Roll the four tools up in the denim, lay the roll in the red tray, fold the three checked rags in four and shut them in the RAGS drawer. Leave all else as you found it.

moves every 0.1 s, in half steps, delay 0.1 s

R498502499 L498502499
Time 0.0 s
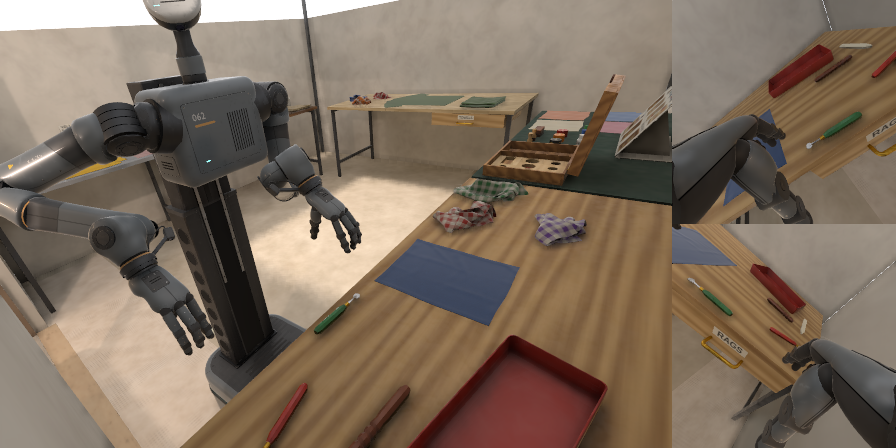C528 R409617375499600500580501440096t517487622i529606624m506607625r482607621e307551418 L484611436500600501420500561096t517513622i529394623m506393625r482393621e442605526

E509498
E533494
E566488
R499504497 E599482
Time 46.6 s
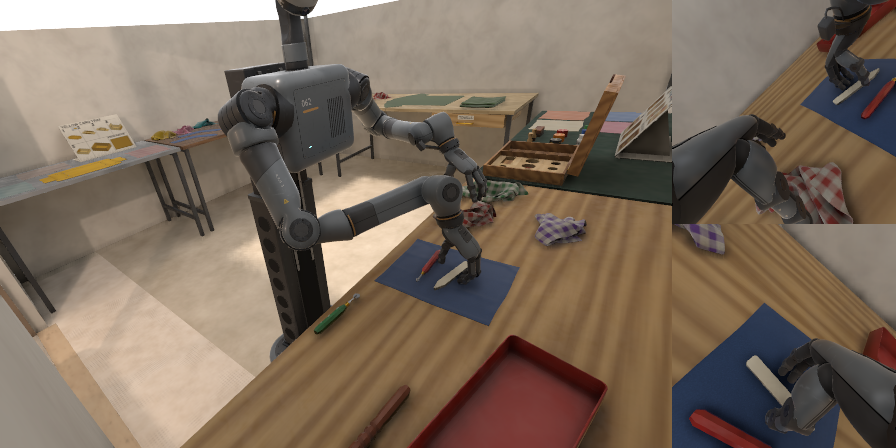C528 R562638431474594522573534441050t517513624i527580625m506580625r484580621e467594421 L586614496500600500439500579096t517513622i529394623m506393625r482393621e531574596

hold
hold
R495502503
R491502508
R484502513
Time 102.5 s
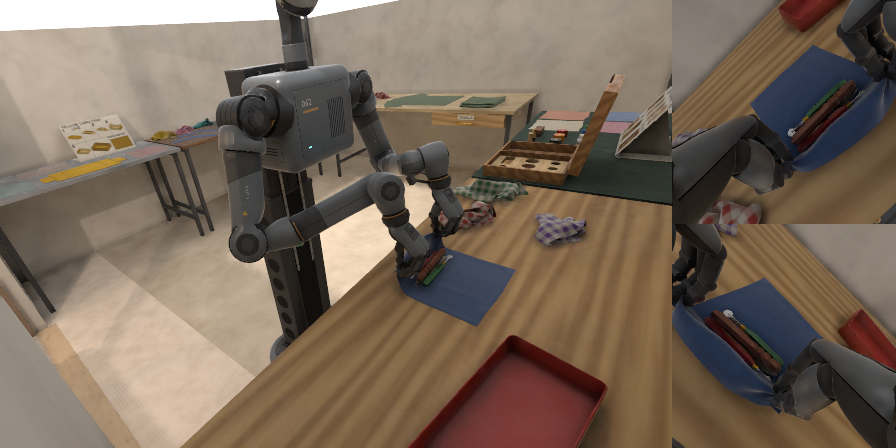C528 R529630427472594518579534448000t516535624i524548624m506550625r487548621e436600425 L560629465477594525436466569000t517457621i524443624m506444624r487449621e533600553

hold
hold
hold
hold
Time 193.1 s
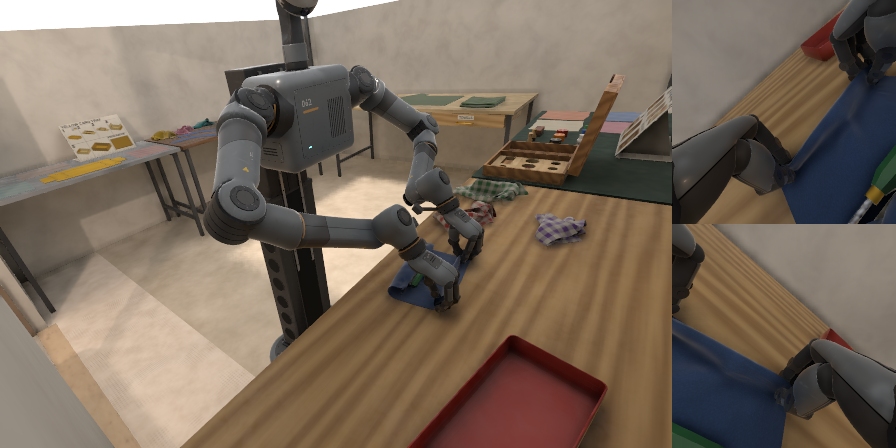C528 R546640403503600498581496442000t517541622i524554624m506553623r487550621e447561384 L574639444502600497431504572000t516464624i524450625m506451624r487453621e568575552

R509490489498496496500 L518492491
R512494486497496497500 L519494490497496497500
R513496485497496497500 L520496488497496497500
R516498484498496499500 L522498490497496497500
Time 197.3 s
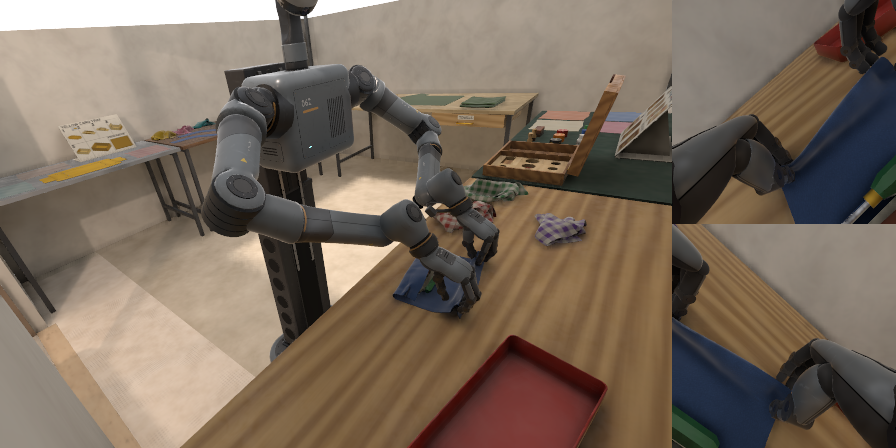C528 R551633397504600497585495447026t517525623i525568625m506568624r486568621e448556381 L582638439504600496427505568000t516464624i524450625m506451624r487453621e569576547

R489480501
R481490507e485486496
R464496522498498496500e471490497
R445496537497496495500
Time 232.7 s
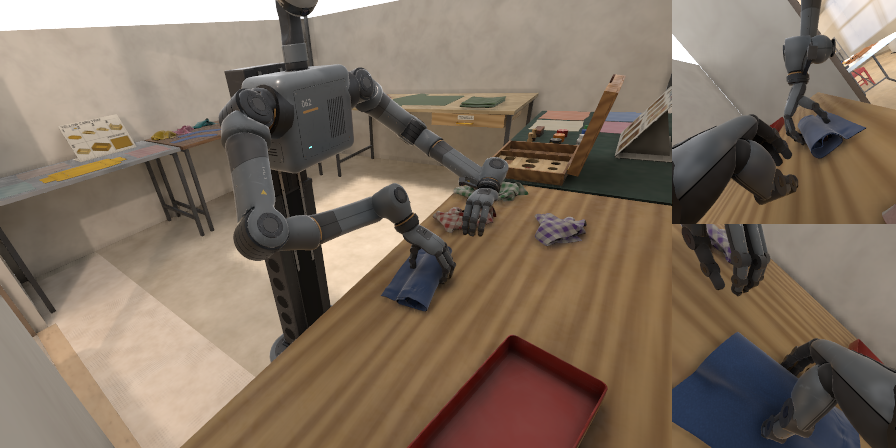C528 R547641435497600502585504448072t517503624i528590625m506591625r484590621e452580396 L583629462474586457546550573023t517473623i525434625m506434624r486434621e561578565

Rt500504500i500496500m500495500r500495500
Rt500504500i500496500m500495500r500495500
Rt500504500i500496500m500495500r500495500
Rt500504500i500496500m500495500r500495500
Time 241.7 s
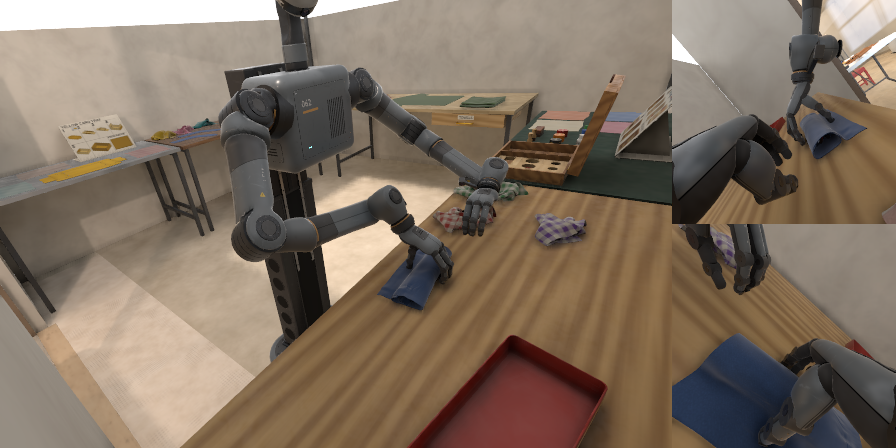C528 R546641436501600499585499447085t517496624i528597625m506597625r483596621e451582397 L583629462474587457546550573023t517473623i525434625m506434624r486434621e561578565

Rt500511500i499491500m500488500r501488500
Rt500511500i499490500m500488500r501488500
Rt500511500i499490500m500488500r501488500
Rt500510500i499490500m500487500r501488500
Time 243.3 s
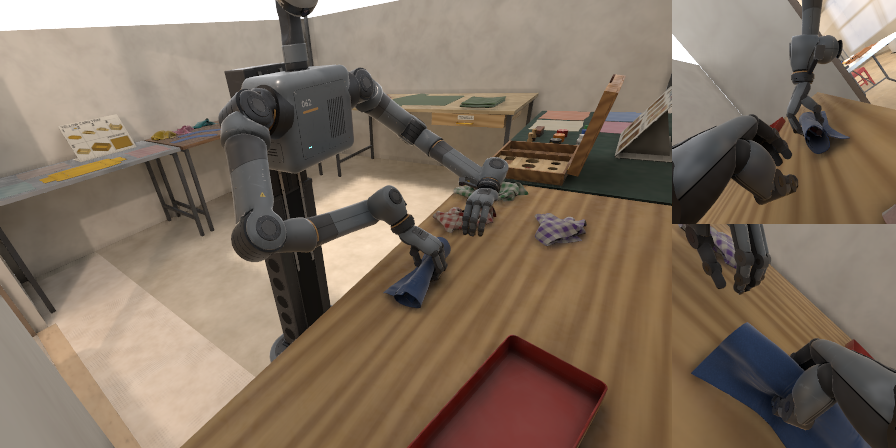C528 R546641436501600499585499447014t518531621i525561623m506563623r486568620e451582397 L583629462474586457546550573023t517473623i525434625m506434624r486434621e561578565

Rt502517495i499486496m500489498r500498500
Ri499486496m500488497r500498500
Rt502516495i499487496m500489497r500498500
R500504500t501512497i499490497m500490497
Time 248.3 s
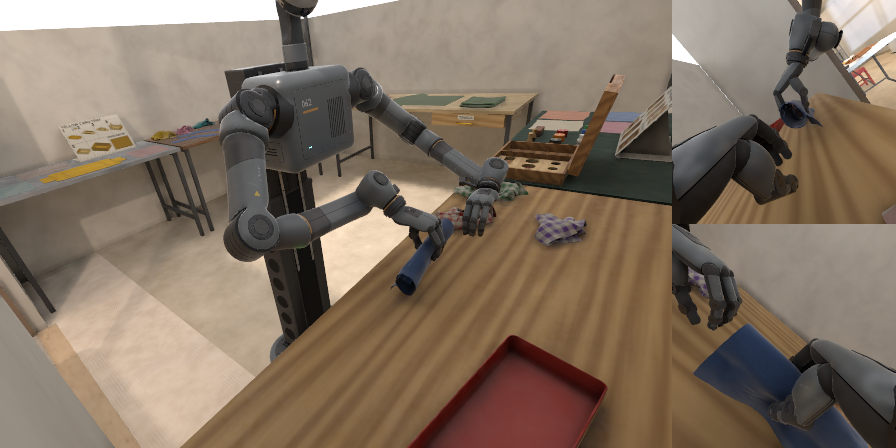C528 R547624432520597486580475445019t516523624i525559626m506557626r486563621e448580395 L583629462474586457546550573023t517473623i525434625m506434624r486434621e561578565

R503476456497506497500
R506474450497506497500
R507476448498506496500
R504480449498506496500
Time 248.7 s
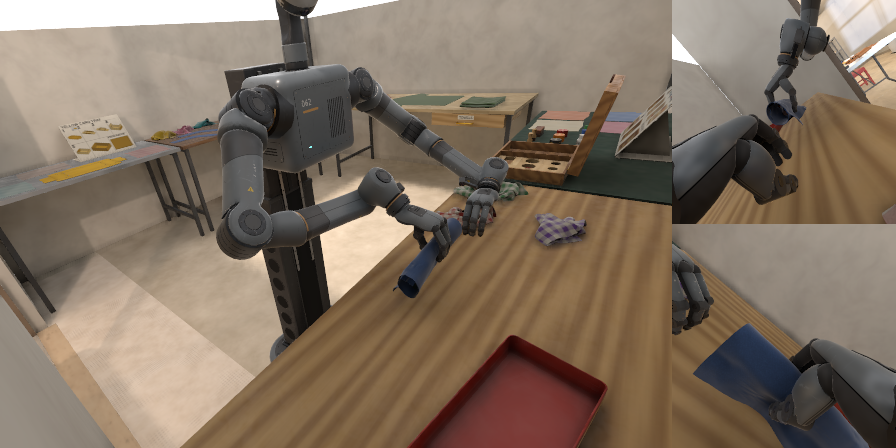C528 R549619422521596483577473442019t516523624i525559626m506557626r486563621e446576392 L583629462474586457546550573023t517473623i525434625m506434624r486434621e561578564

R504482446497506497500
R504486443495506496500e486474483
R502492442495504496500
R502496439497504497500
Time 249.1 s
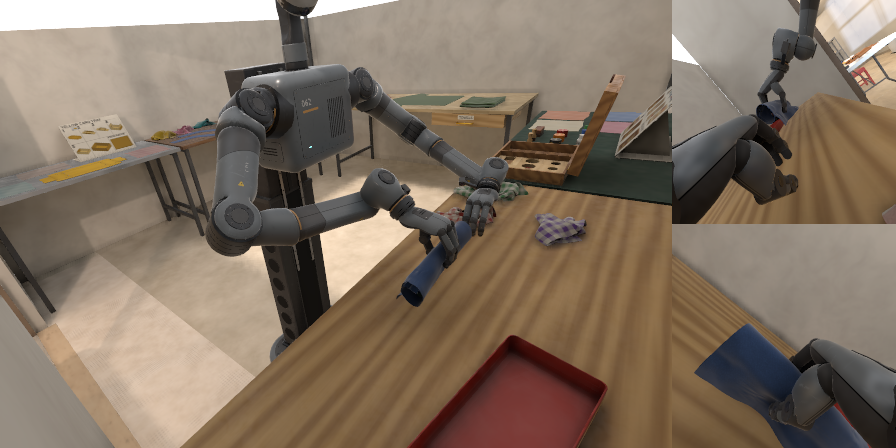C528 R549616412523595481574470440019t516523624i525559626m506557626r486563621e442571389 L583629462474586457546550573023t517473623i525434625m506434624r486434621e561578564

R500500438497504497500
R497502432497502497500
R494502427497502497500e473472485
R494500424497502495500e475470487
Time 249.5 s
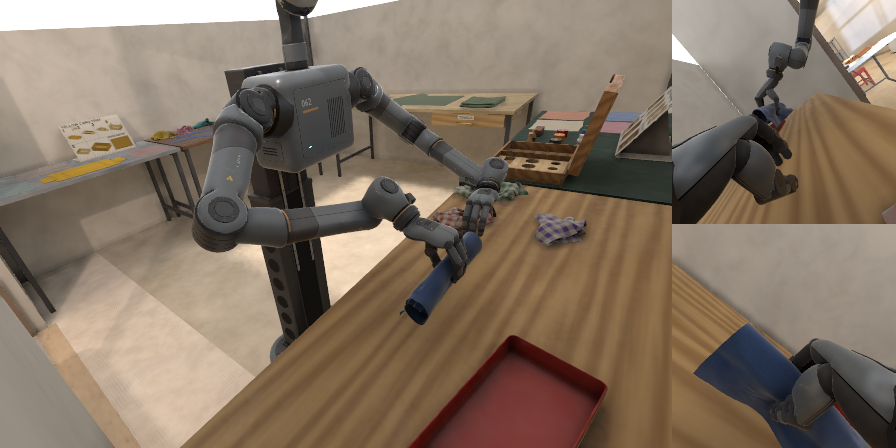C528 R549615396524595478572467438019t516523624i525559626m506557626r486563621e438566386 L583629462474586457546550573023t517473623i525434625m506434624r486434621e561578564

R493500421497502495500e475472489
R493500418497502497500e477476493
R492502417497502497500e480476493
R492502417497502497500e482476493
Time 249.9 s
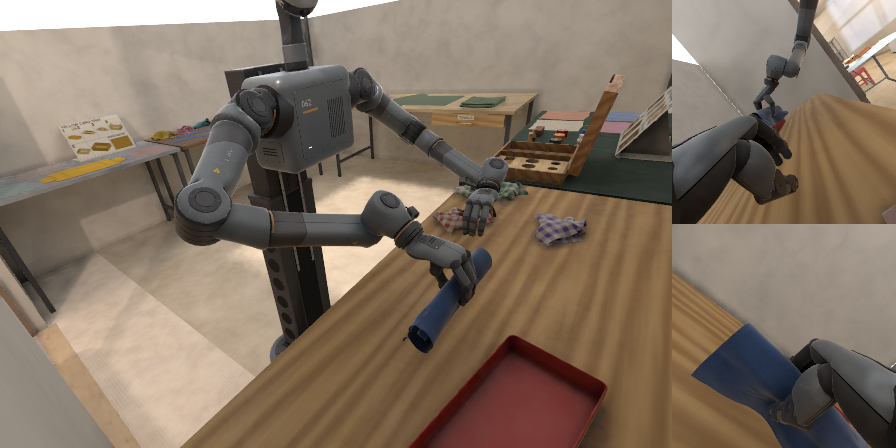C528 R548615378527593476570464438019t516523624i525559626m506557626r486563621e432561384 L583629462474587457546550573023t517473623i525434625m506434624r486434621e561578565

R492502417497502497500e485480496
R493500418495502496500e490484497
R495500422
R497500426497502497500
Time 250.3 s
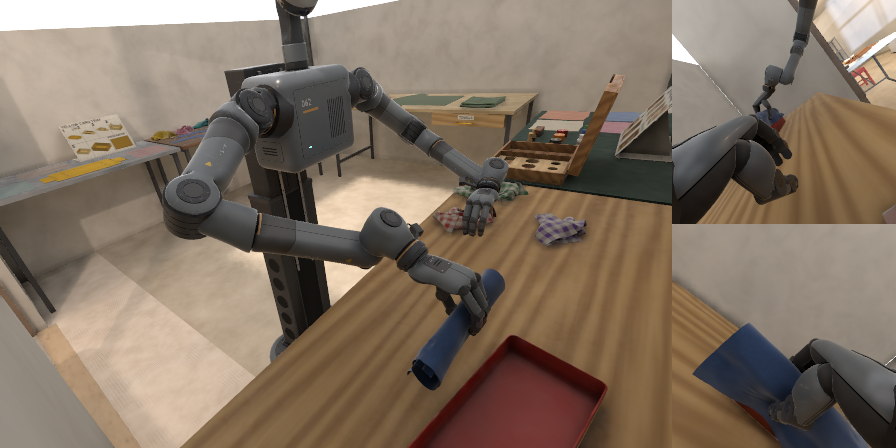C528 R546615360528592474568461438019t516523624i525559626m506557626r486563621e429556383 L583629462474587457546550573023t517473623i525434625m506434624r486434621e561578564

R501500430495502496500
R504502436
R509502440498500496500
R514500446497500495500
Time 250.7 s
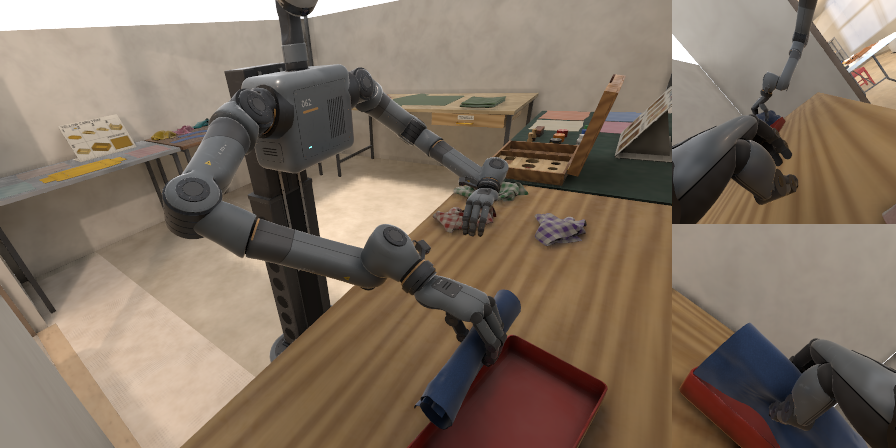C528 R547615345530591472567459438019t516523624i525559626m506557626r486563621e430556383 L583629462474587457546550573023t517473623i525434625m506434624r486434621e561578565

R517500452495502496500
R523504457495502496500
R529510459494500495500e534518503
R532518462494500495500
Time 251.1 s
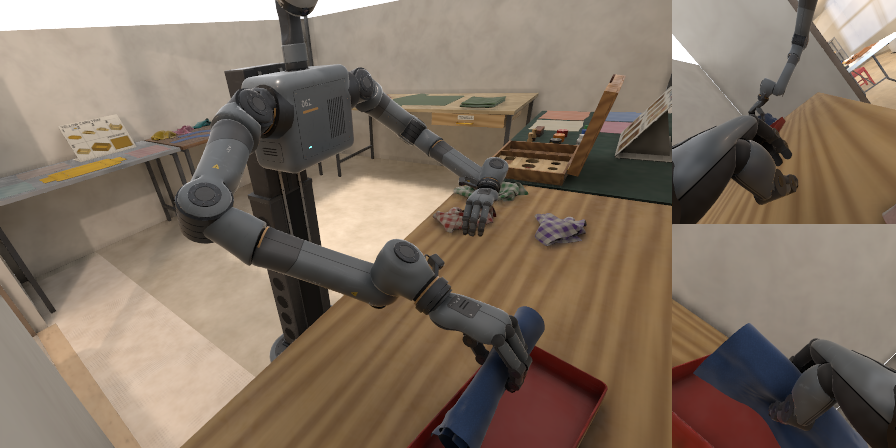C528 R552616335533589469565455439019t516523624i525559626m506557626r486563621e435559383 L583629462474587457546550573023t517473623i525434625m506434624r486434621e561578565

R532522462494500495500
R527526468495500496500i500497499
R522526474497500495500
R513526485
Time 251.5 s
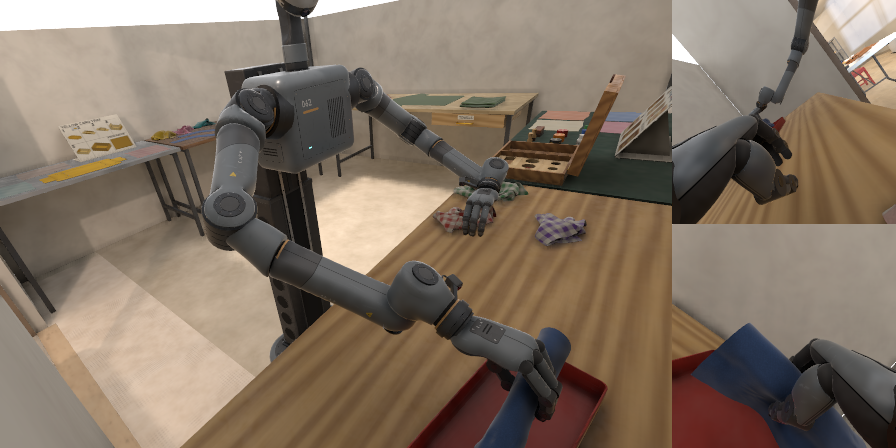C528 R558620327536587466564451441019t516522624i525559625m506557626r486563621e444565385 L583629462474587457546550573023t517473623i525434625m506434624r486434621e561578565

R505526494
R501524498
R499524502
R499518502
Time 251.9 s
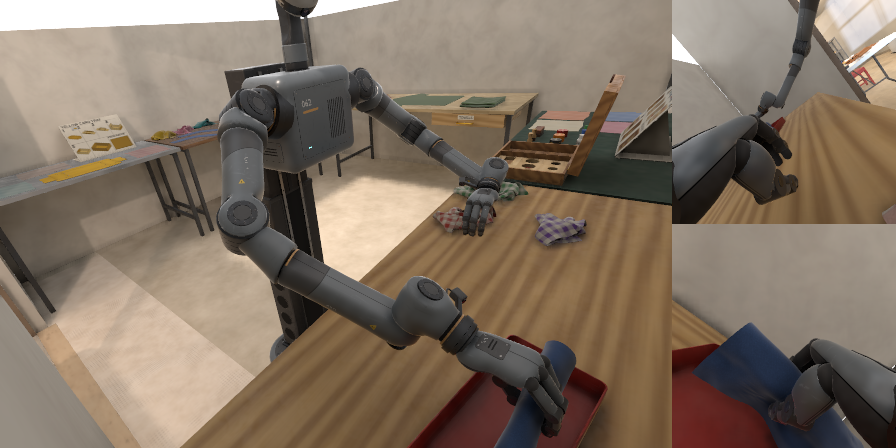C528 R560626325537587466563450441019t516522624i524558625m506557626r486563621e448571389 L583629462474587457546550573023t517473623i525434625m506434624r486434621e561578565

R500514500
R500510500
hold
hold
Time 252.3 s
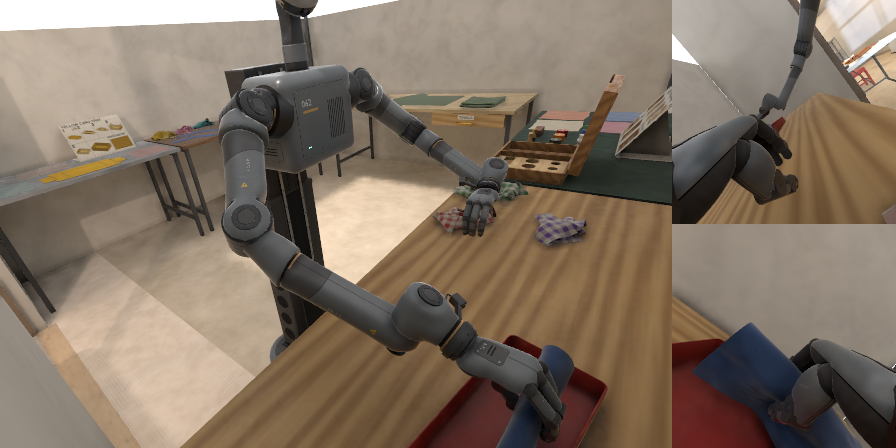C528 R560628325537587466563450441019t516522624i524558625m506557626r486563621e449573390 L583629462474587457546550573023t517473623i525434625m506434624r486434621e561578565

hold
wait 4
R500506500499498502500
R500514500499494502500
R500520500500492500500
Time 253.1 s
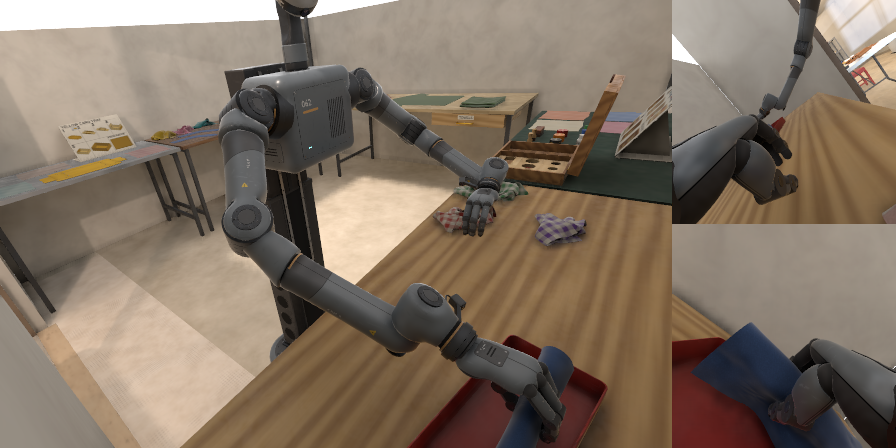C528 R560629325537587466564450442019t517522624i524558625m506557626r486563621e449573391 L583629462474587457546550573023t517473623i525434625m506434624r486434621e561578565

R497526500500494500500
R492524506
R487520515r500499500
R485514518e481506504
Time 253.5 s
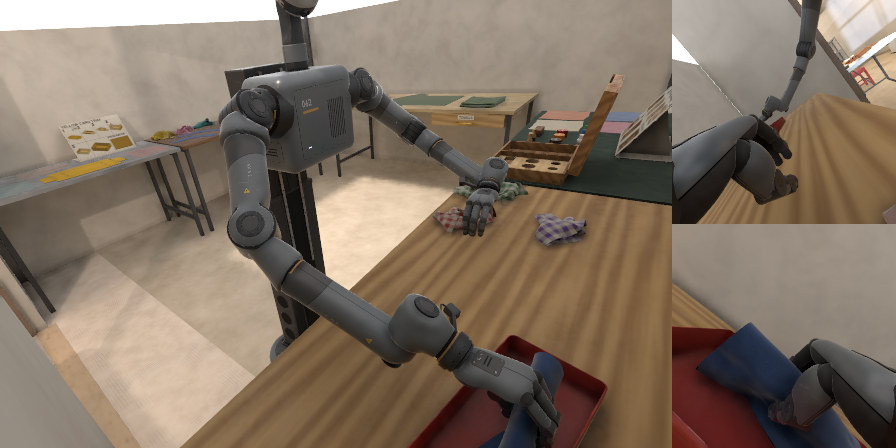C528 R559634326538587467566450444019t517522624i524558625m506557626r486563621e450578394 L583629462474587457546550573023t517473623i525434625m506434624r486434621e561578565

R483514520e479504503
R486510517r500498499e482502500
R490508512e484502500
Re493500499
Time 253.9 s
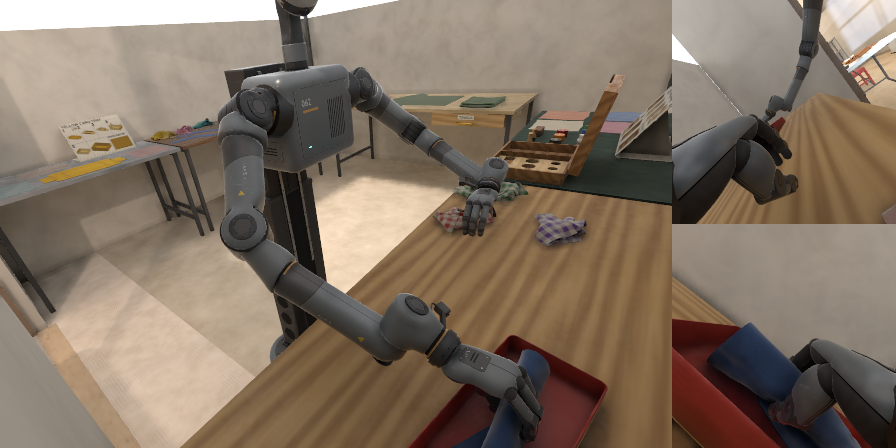C528 R556636330538587467566450444019t517522624i524558625m506557626r486562621e446579395 L583629462474586457546550573023t517473623i525434625m506434624r486434621e561578564

R499502502m500497499r500499500
hold
hold
hold
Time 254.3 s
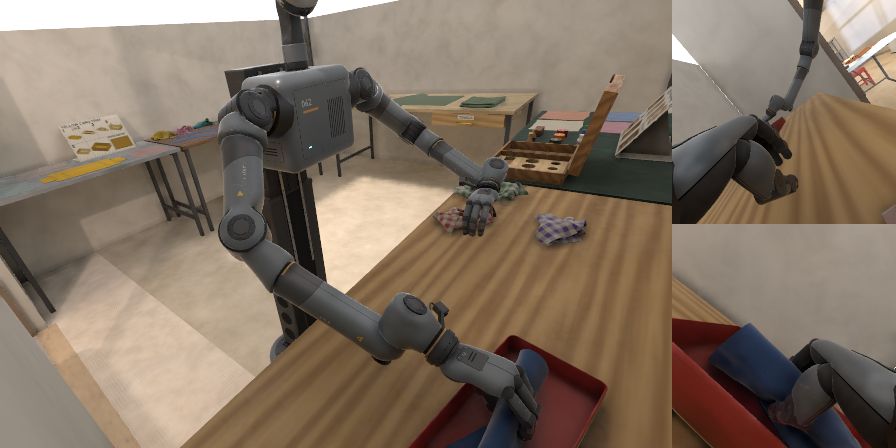C528 R555636331538587467566450444019t517522624i524558625m506557626r486562621e445579395 L583629462474587457546550573023t517473623i525434625m506434624r486434621e561578564

hold
R503494497500498497500
R505484494497498495500
R509476489492500491500
R513470485489500488500e513524524
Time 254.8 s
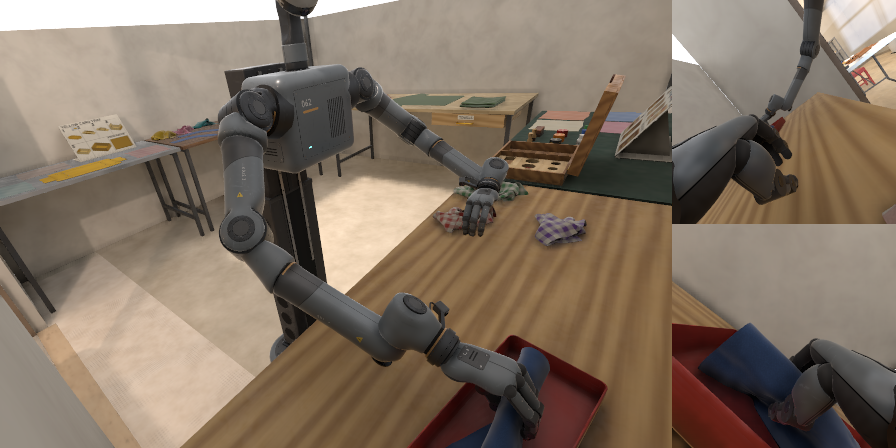C528 R556634329540585466565447446019t517522624i524558625m506557626r486562621e445580396 L583629462474587457546550573023t517473623i525434625m506434624r486434621e561578564

R514472483491500489500e519522524
R510484485494502492500e518512513
R509494489495502493500e509486486
R509492486492500494500e504464464
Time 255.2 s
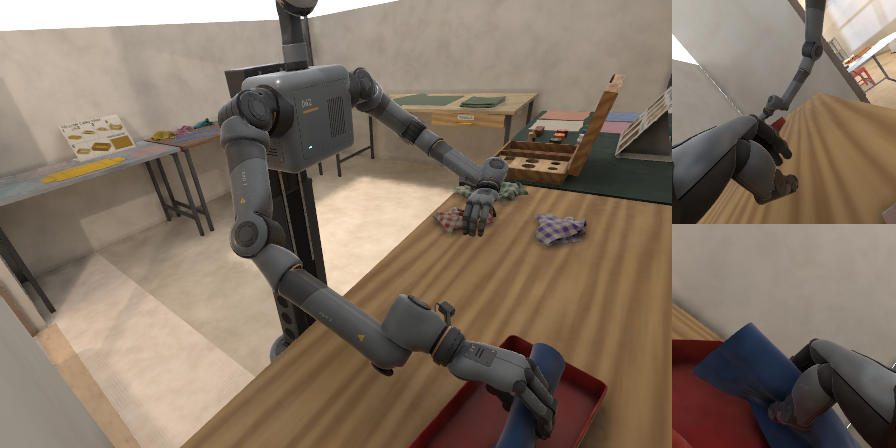C528 R559629326546580461561440448019t517522624i524558625m506557626r486561621e449585400 L583629462474586457546550573023t517473623i525434625m506434624r486434621e561578564

R509490484492498494500e507460464
R507492488495498493500e508472475
R504496495e505486488
Re500496497
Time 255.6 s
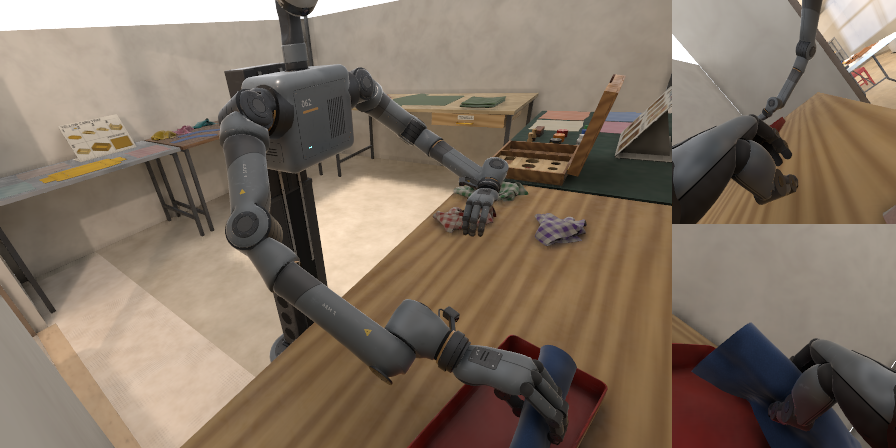C528 R561627323550575458558434452019t517522624i524558625m506557626r486561621e450578394 L583629462474587457546550573023t517473623i525434625m506434624r486434621e561578565

hold
hold
R500500500
hold
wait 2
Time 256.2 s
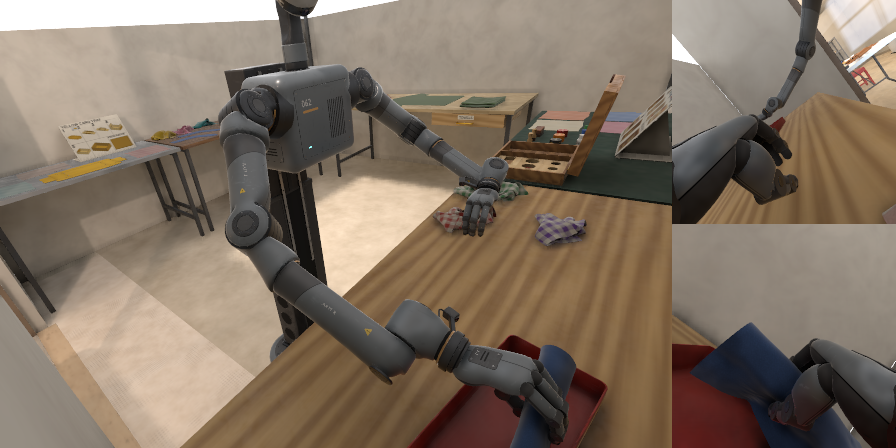C528 R561627323550575458558434452019t517522624i524558625m506556626r486561621e450577393 L583629462474587457546550573023t517473623i525434625m506434624r486434621e561578564

hold
R501494498
R504486495
R506480492
R510476488
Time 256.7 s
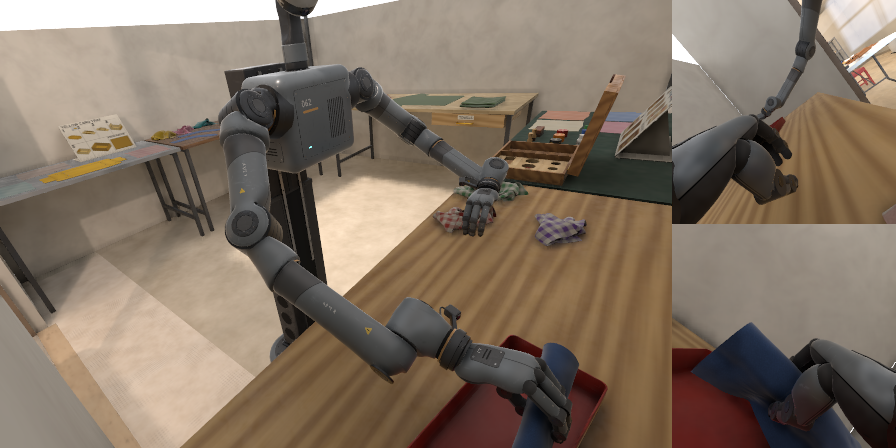C528 R562625323550575458558434452019t517522624i524558625m506556626r486561621e450577393 L583629462474587457546550573023t517473623i525434625m506434624r486434621e561578564

R513476485
R514480480
R513488485
R510490488
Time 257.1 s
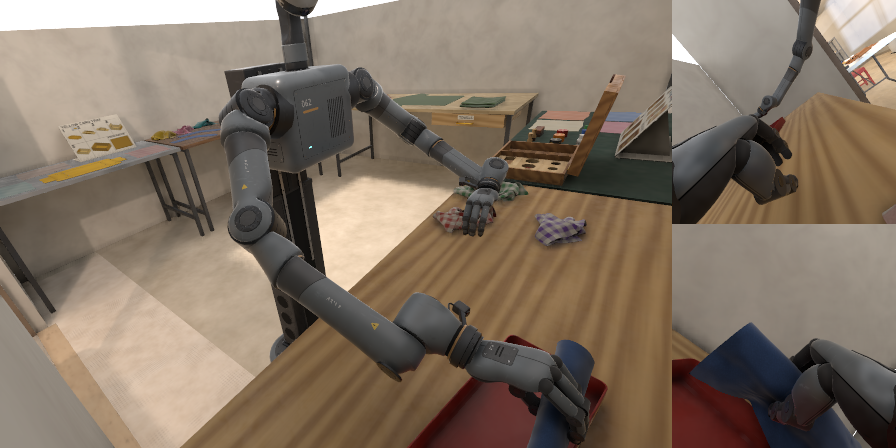C528 R565620319550575458558434452019t517522624i524558625m506556626r486561621e453574392 L583629462474587457546550573023t517473623i525434625m506434624r486434621e561578564

R505496494
hold
hold
hold
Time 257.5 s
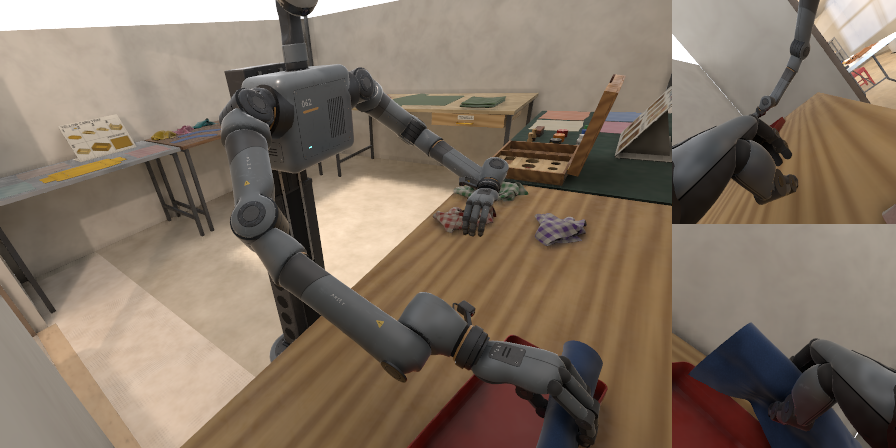C528 R566619318550575458558434452019t517522624i524558625m506556626r486561621e455572390 L583629462474587457546550573023t517473623i525434625m506434624r486434621e561578565

hold
hold
hold
hold
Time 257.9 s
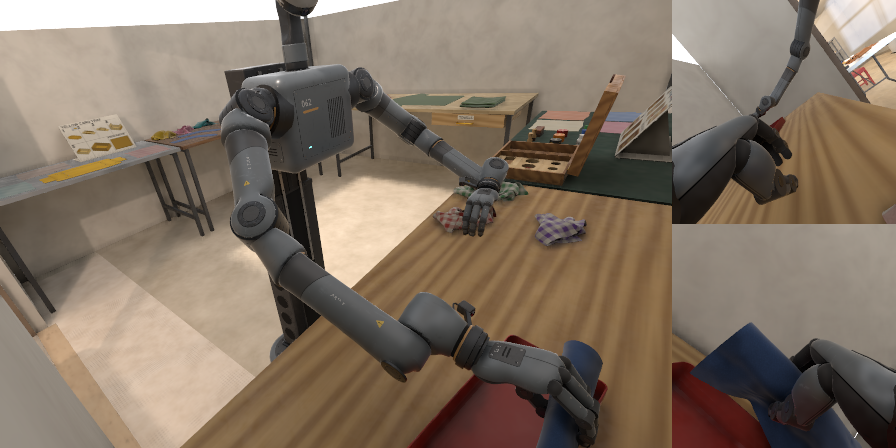C528 R566619318550575458558434452019t517522624i524558625m506556626r486561621e455572390 L583629462474587457546550573023t517473623i525434625m506434624r486434621e561578564

hold
hold
hold
R500508500
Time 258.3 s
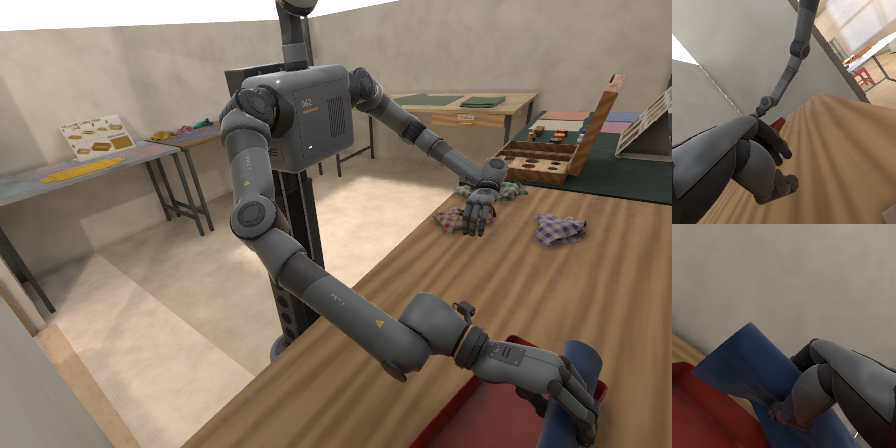C528 R566619318550575458558434452019t517522624i524558625m506557626r486561621e455572390 L583629462474587457546550573023t517473623i525434625m506434624r486434621e561578564

R500514500
R499520502
R496524502
R496522505
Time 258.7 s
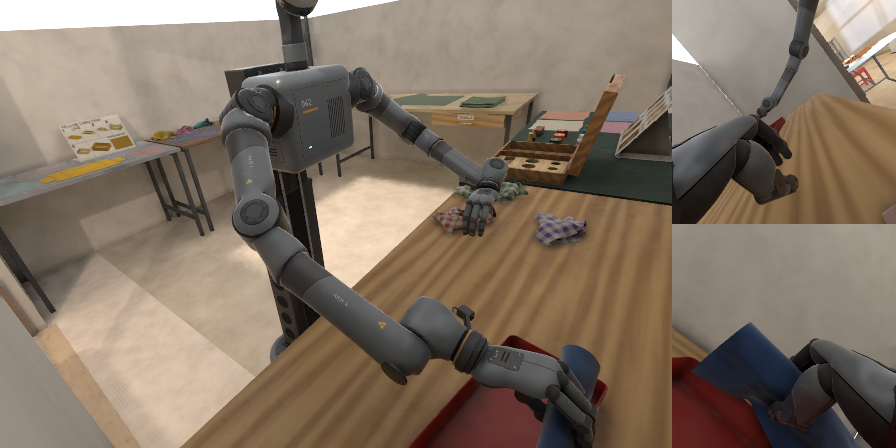C528 R565622318550575458558434452019t517522624i524558625m506557626r486561621e456571390 L583629462474587457546550573023t517473623i525434625m506434624r486434621e561578564

R495518506
R491518511
R488516514
R486514517
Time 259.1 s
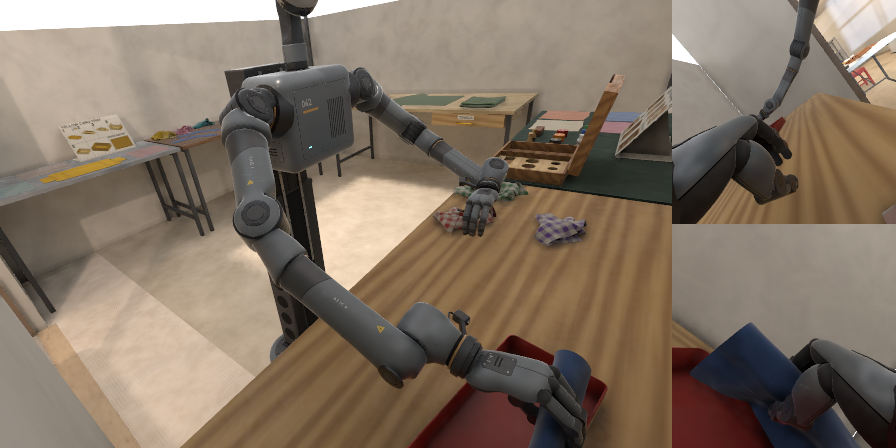C528 R564626319550575458558434452019t517522624i524558625m506557626r486561621e456572391 L583629462474587457546550573023t517473623i525434625m506434624r486434621e561578565

R486512517
R485514518
R486512517502500501500
R487512515
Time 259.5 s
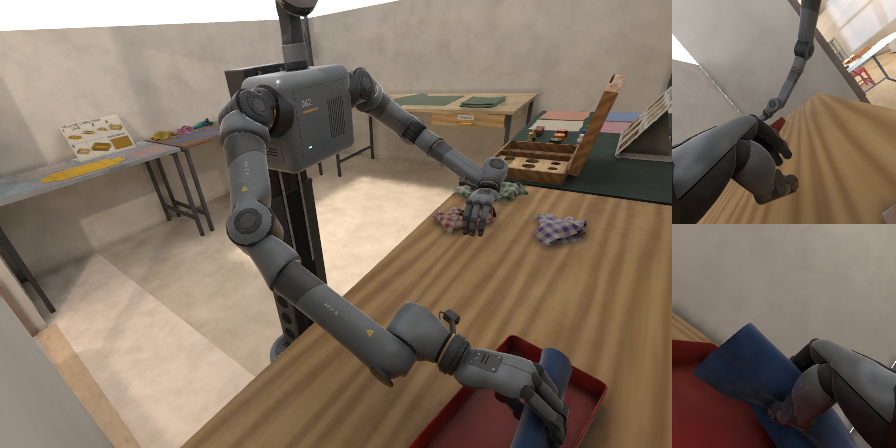C528 R561629324550576458558435452019t517522624i524557625m506557626r486561621e451576393 L583629462474587457546550573023t517473623i525434625m506434624r486434621e561578564

R487512515503500503500
R489514517503500505500
R489512517505500507500
R490510515506502508500e493540539
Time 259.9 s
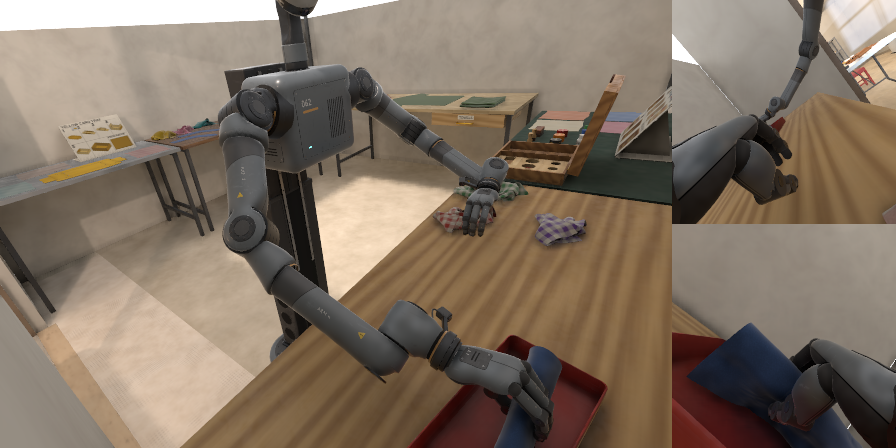C528 R558631327548578460560438450019t517522624i524558625m506557626r486561621e448580396 L583629462474587457546550573023t517473623i525434625m506434624r486434621e561578564

R488512514506500508500e498538540
R493512512506498508500e494508508
R492516509507500511500e485476474
R492520506508502512500
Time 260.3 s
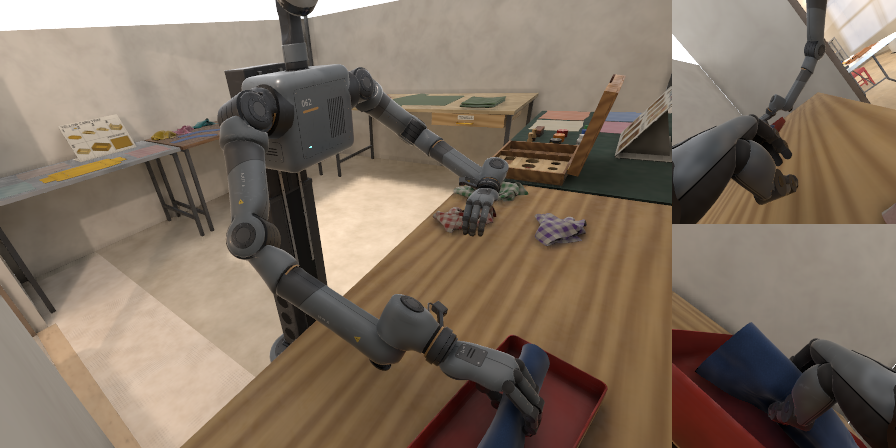C528 R557633330544582464563443447019t517522624i524557625m506557626r486561621e446586401 L583629462474586457546550573023t517473623i525434625m506434624r486434621e561578564

R490520505508502509500
R493510502
hold
hold
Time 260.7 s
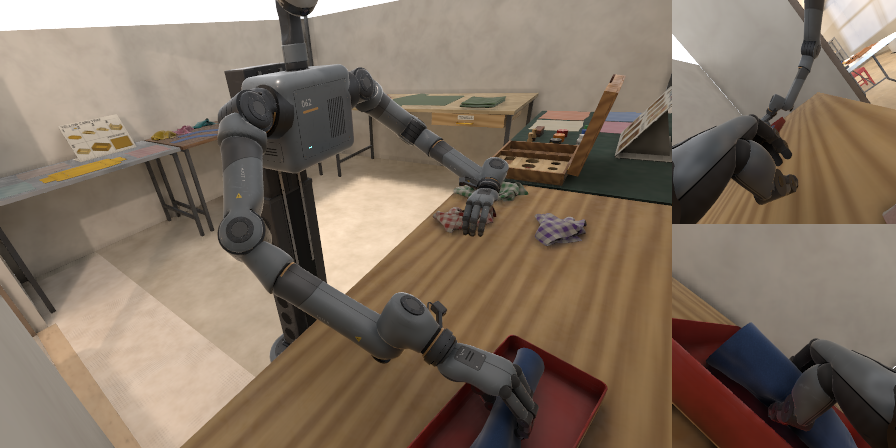C528 R555636331538586468566450444019t517522624i524557625m506557626r486561621e444581396 L583629462474587457546550573023t517473623i525434625m506434624r486434621e561578564

hold
hold
R503502500500500503500
R503502500502498504500t500501500i500504501m500504500r500505500
R501498498505498504500t500493500i502517501m500518500r499512501
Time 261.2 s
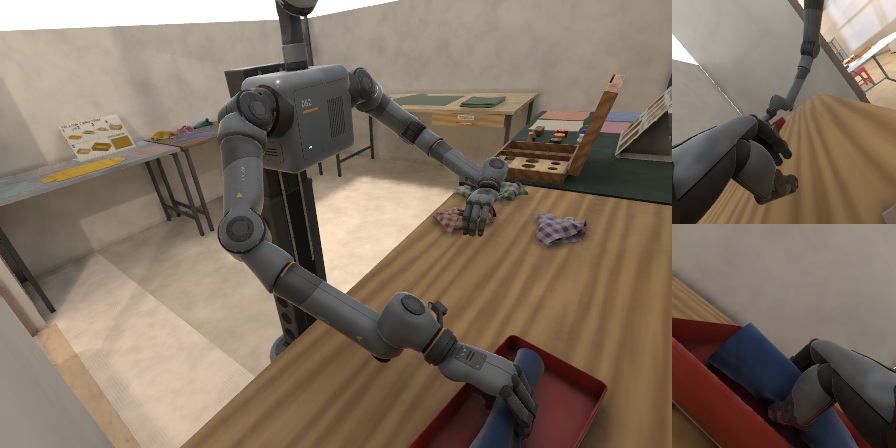C528 R555637331537587468567451444019t517522624i524558625m506557626r486561621e444580396 L583629462474587457546550573023t517473623i525434625m506434624r486434621e561578564

R500500500506500505500t500487500i502526500m500523499r498517501
R500502500505500507500t500486500i502523499m500523499r498519500
R501502498505500507500t500489499m500514499r499512499
R501502498505500507500t500492499r499508499
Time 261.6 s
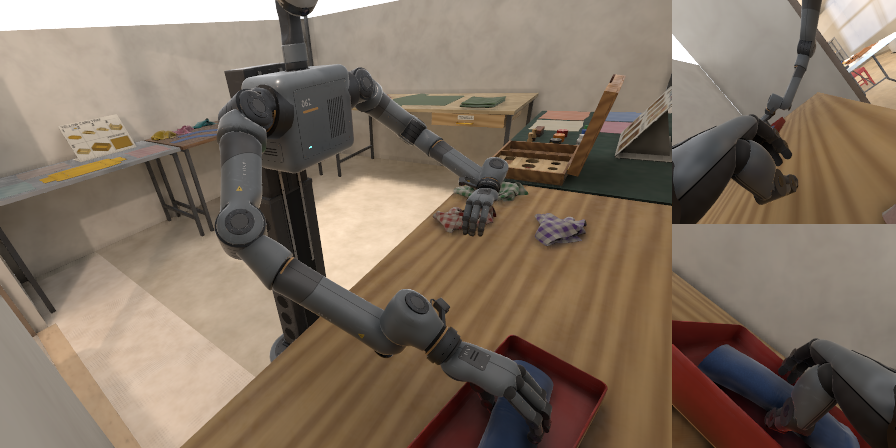C528 R555636331534589471569455443056t517510624i527583625m506582625r484581622e445576392 L583629462474587457546550573023t517473623i525434625m506434624r486434621e561578564

R500502500505500507500t500494499
R501502498505500507500
R503502500505500507500
R501502498505500507500t501500500
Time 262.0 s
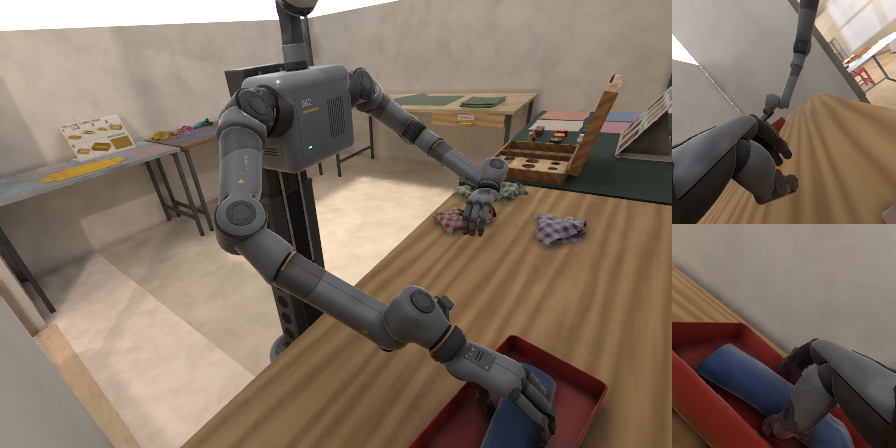C528 R555636331530592474571460441065t517505623i527586625m506586625r484586621e446570388 L583629462474587457546550573023t517473623i525434625m506434624r486434621e561578564

R501500498506500505500t500502501
R501500498506500505500t500503501
R501500498505500507500
R501500498505500507500t500502500
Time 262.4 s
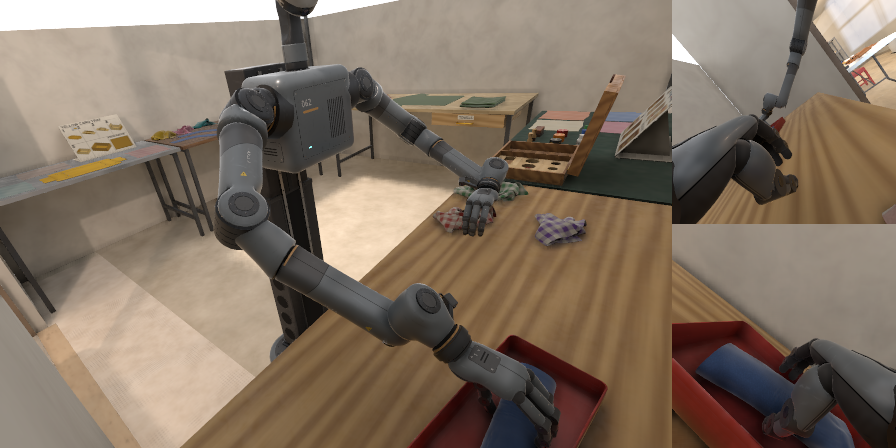C528 R555636330526594479572467440064t517506624i527586625m506586625r484586621e448566386 L583629462474586457546550573023t517473623i525434625m506434624r486434621e561578564

R503500500505500507500
R500500500503500505500
R500500500503500503500
R500502500503500503500
